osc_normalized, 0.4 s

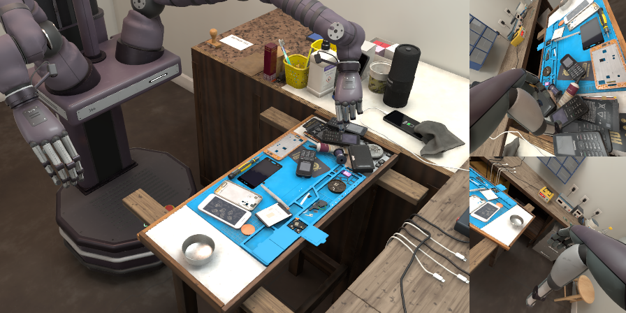R 537 -416 249, 0 0 -100, 100 0 0, 114, tips 15 -24 137, 21 109 141, 4 109 141, -13 110 136, -28 111 118. L 788 334 94, 11 13 -99, -53 85 5, 34, tips 15 -6 140, 15 -76 140, 7 -35 80, -9 -32 70, -22 -32 63. Camera 1359 -702 933, -54 54 -65, 71 70 -1

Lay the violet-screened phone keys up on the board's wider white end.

[0.000, 0.000, 0.000, 0.000, 0.000, 0.000, -1.00, 0.000, 0.000, 0.000, 0.000, 0.000, 0.000, 0.000, 0.000, 0.000, 0.000, 0.000, 0.000, 0.000, 0.000, 0.000, 0.008, 0.026, -0.099, -0.019, 0.001, 0.000, 0.40, 0.000, 0.000, 0.000, 0.000, 0.000, 0.000, 0.000, 0.000, 0.000, 0.000, 0.000, 0.000, 0.000, 0.000, 0.000]
